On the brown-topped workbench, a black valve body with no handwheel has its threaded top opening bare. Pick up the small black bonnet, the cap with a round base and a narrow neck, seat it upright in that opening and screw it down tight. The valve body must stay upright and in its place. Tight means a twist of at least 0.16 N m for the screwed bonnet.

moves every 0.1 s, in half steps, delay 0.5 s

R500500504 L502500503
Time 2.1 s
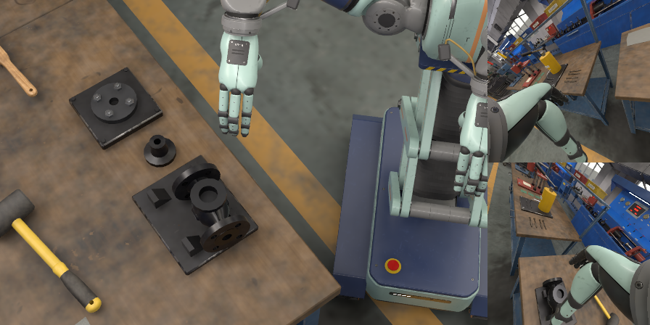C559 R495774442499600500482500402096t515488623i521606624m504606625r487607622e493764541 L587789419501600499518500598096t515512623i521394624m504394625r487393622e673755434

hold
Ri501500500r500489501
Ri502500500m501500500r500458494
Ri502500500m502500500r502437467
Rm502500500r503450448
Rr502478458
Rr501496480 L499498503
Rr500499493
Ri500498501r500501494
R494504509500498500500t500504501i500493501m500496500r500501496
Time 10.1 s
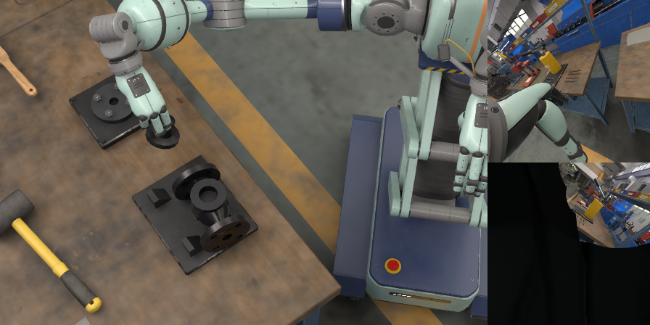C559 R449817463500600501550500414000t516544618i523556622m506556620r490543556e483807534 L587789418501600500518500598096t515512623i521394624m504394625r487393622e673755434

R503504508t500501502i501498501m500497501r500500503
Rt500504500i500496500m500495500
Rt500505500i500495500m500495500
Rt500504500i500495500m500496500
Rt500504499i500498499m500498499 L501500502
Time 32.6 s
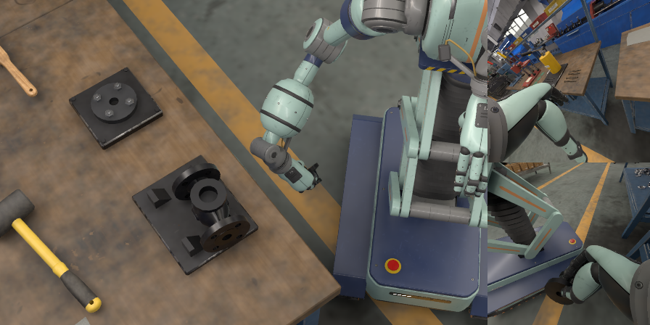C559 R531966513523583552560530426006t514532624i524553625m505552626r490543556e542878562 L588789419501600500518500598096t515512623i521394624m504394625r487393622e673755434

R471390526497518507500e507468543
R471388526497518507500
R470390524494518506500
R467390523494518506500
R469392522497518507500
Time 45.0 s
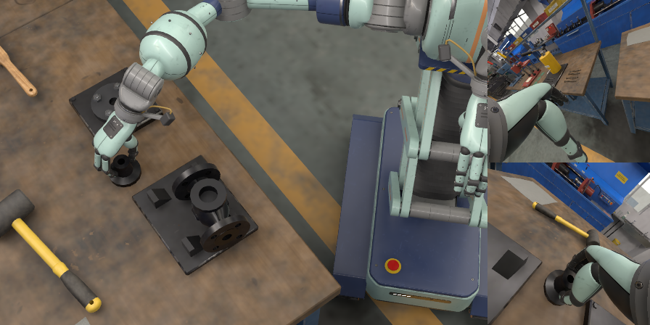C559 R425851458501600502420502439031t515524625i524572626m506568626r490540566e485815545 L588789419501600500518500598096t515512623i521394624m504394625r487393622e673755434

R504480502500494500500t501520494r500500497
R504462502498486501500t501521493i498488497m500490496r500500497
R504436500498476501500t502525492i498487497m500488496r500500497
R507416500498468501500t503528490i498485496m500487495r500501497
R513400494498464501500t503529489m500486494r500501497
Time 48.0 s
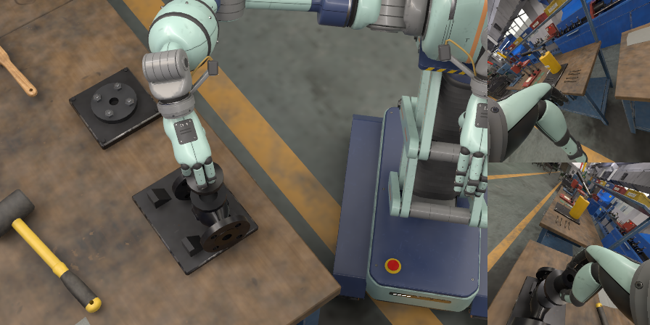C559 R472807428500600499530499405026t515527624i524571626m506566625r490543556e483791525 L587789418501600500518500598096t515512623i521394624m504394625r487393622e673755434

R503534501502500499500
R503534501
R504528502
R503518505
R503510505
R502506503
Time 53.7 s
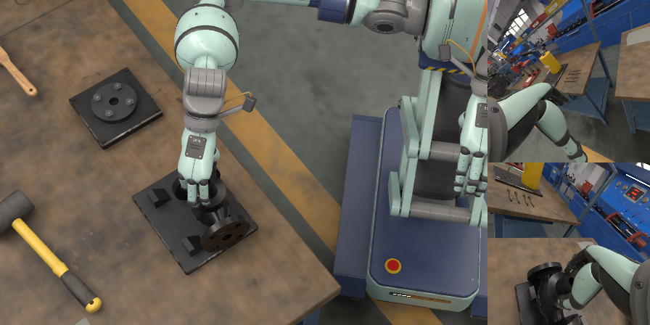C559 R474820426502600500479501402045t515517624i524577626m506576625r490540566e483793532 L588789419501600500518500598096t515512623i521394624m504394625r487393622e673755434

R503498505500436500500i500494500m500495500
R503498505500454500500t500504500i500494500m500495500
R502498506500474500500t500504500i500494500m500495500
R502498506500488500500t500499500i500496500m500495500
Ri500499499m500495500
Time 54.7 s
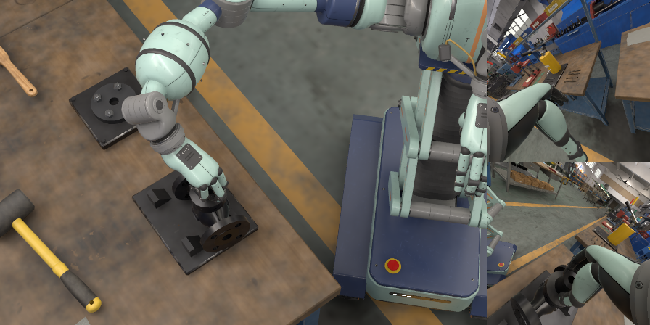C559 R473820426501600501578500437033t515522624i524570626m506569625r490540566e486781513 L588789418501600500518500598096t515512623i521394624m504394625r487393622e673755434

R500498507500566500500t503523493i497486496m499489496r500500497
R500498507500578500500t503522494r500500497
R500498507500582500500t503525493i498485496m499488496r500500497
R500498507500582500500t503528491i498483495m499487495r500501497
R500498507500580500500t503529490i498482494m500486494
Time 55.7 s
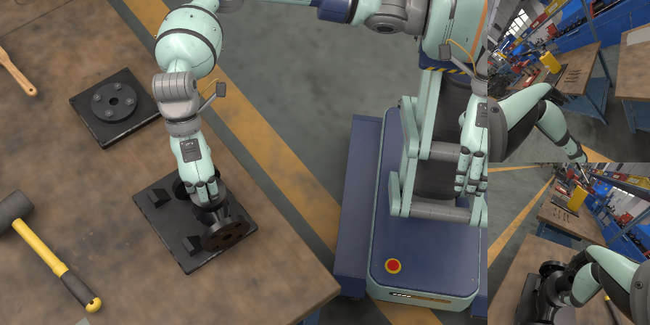C559 R473821427501600501515501401029t515523624i525568626m506567625r490540559e484790530 L588789419501600500518500598096t515512623i521394624m504394625r487393622e673755434

R499498506500590500500
R499498506500596500500t504529490i497484495m499488495
R499498506501602502500t504523493i498487496m499491496
R499498506501604502500t504525493
R500496504498594501500t504528491i497485495m500490496
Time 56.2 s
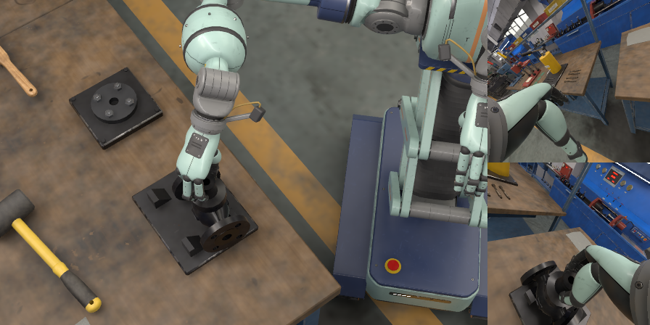C559 R473821427502600500443501418029t515523624i525567626m506567625r490542556e484789532 L588789419501600500518500598096t515512623i521394624m504394625r487393622e673755434

R500496504498578501500t504531490i497484495m500488496
R499496506500558500500
R499496506500544500500
R500496507499536498500
R499496506499534498500
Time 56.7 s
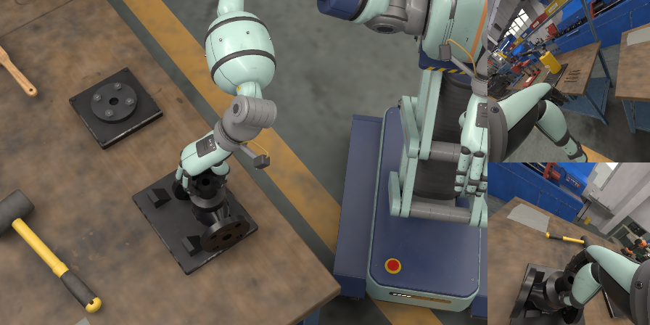C559 R473821427501600499400501491029t515522624i525567625m506566625r490544555e492766516 L588789419501600500518500598096t515512623i521394624m504394625r487393622e673755434

R499496506500534500500
R499496506500534500500
R500496507499534498500
R500496507499534498500
R500496507499528498500t509531490
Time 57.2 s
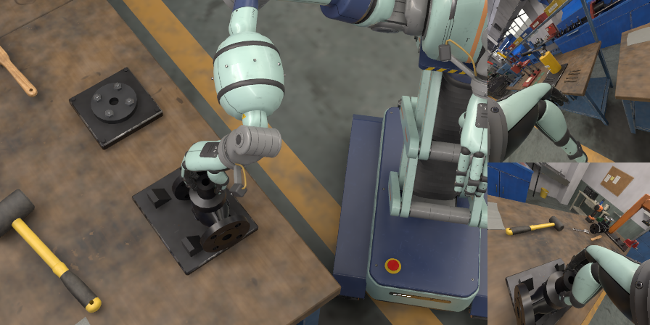C559 R474821427500600498409500542029t514523624i524567625m506566625r490544555e498760503 L588789418501600500518500598096t515512623i521394624m504394625r487393622e673755434

R500496507500518500500
R500496507500514500500
R500496507499512498500
R500496507497512499500t511531489m499487494
R500496507498514501500
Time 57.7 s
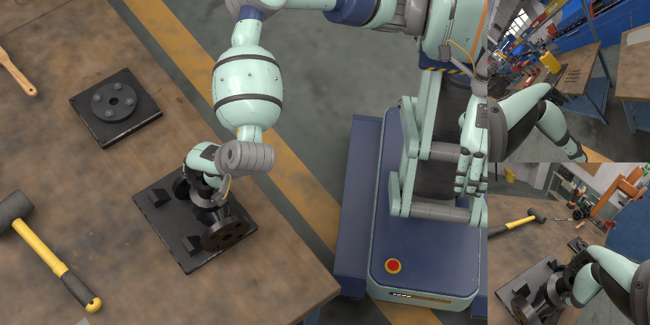C559 R474821427499600499426500567029t512523624i525566625m506567625r490544555e501759495 L588789418501600500518500598096t515512623i521394624m504394625r487393622e673755434

R500496507500514500500t512531489
R500496507500512500500
R501496509499512498500
R502498506500498500500t513531490i497485495
hold
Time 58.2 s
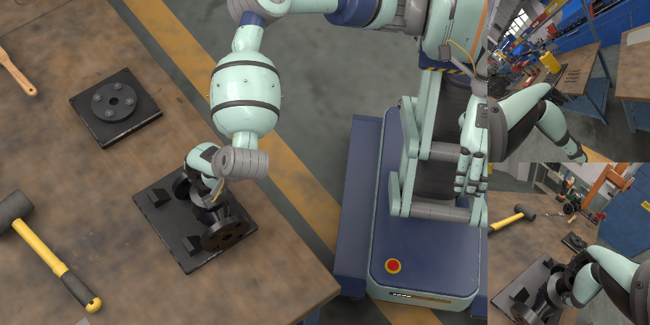C559 R473821427499600498434501575029t511523624i525566625m507567625r490544555e502760493 L588789418501600500518500598096t515512623i521394624m504394625r487393622e673755434

hold
hold
R500498504 L501500502
R500498504500500500500t507521494i498490497m499491497
R500498504500496500500t502505499i499498499m500498499
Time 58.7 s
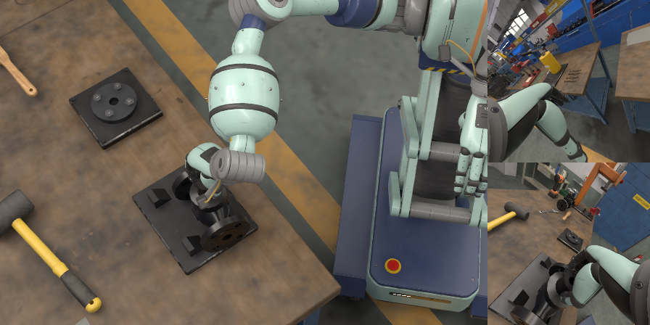C559 R474821427499600498439500579028t513523624i525566625m506567625r490544555e503760491 L588789418501600500518500598096t515512623i521394624m504394625r487393622e673755434

R500498504500494500500t500499500i500501500m500501500
R502498506500492500500
R503496505500494500500
R500494504500496500500t499500500i500501500m500501500
R500490504t499497500i500503500m500504500
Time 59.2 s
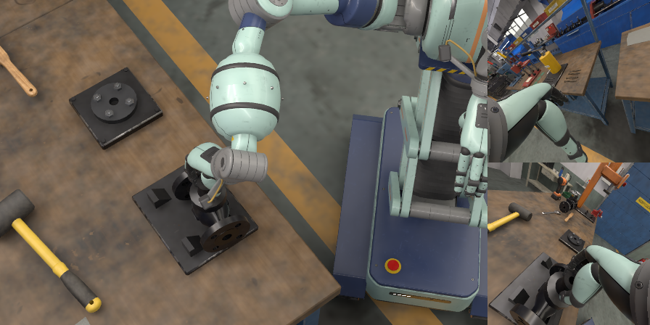C559 R474821427499600498438500578028t515523624i525566625m506567625r490544555e503760492 L588789418501600500518500598096t515512623i521394624m504394625r487393622e673755434

R500480504t499494500i499509500m500507500r500498503
R502470503t500492500i499511500m500510500r500497506
R502454503t500492500i499511500m500511500r500498507
R504440507t501491500i500510500m500511500r500499506
R508428509t501491500i500510500m500511500r500500505
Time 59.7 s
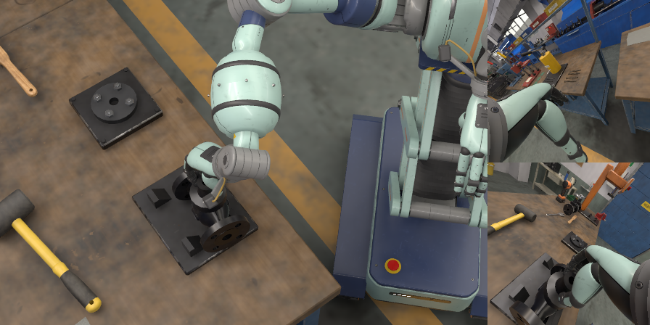C559 R474821427499600499433500574033t515521624i525568626m506569625r490544555e502759493 L588789418501600500518500598096t515512623i521394624m504394625r487393622e673755434

R516422514t500490500i500511500m500511500
R525424520t500492500i500509500m500508500r500500502
R530434524
R532448524
R531460523
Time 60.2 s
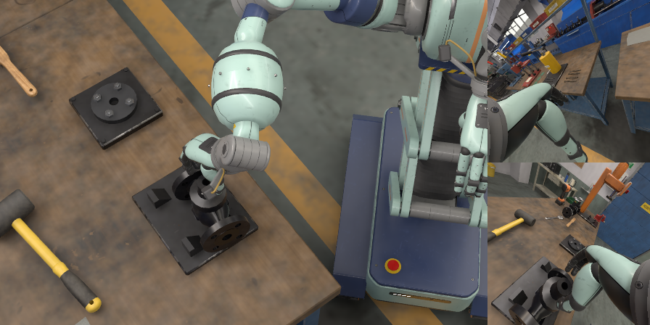C559 R474813427499600498433500574054t514512624i524581626m506581625r490541562e504756494 L588789418501600500518500598096t515512623i521394624m504394625r487393622e673755434

R524474518e520488483
R516484514e519490478
hold
hold
hold
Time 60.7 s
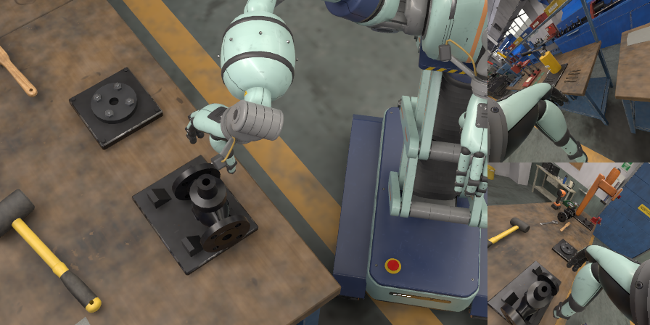C559 R480794431499600498433500574080t515499624i524594626m506594625r490541566e508749498 L588789418501600500518500598096t515512623i521394624m504394625r487393622e673755434

hold
hold
hold
hold
hold
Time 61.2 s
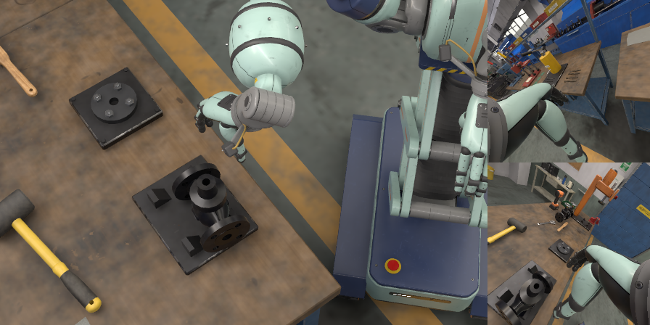C559 R483790433499600498433500574080t515499624i524594626m506594625r490541566e510746500 L588789418501600500518500598096t515512623i521394624m504394625r487393622e673755434

hold
hold
hold
hold
hold
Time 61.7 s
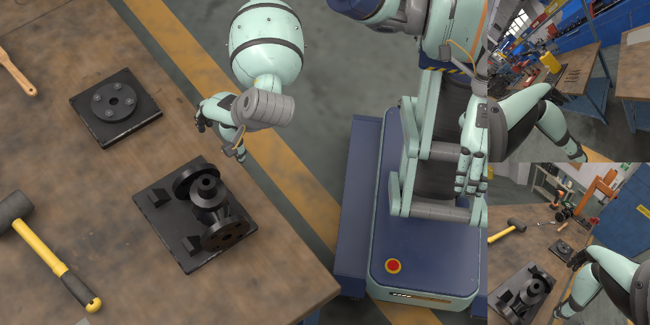C559 R483790433499600498433500574080t515499624i524594626m506594625r490541566e510746500 L588789418501600500518500598096t515512623i521394624m504394625r487393622e673755434

hold
hold
hold
hold
hold
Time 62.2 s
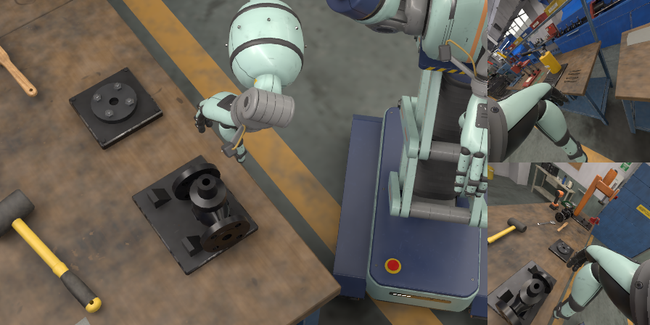C559 R483790433499600498433500574080t515499624i524594626m506594625r490541566e510746500 L588789418501600500518500598096t515512623i521394624m504394625r487393622e673755434

done
